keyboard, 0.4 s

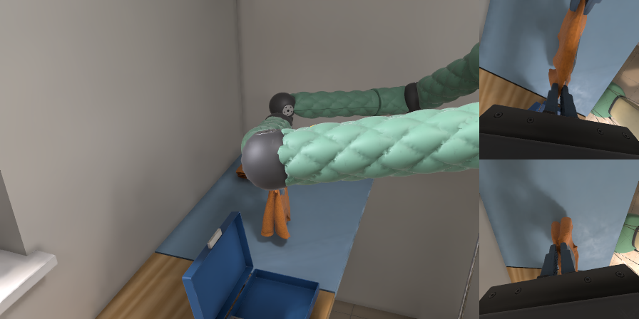R 93 766 1474, -7 100 0, 99 7 -15, 8. L 71 766 1338, -5 99 16, 99 7 -15, 7. Base. Camera 1008, -2 45 89, 100 5 0

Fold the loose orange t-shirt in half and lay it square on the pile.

R> a18 w2 q12 j3 L> d10 f1 w1 q12 j2
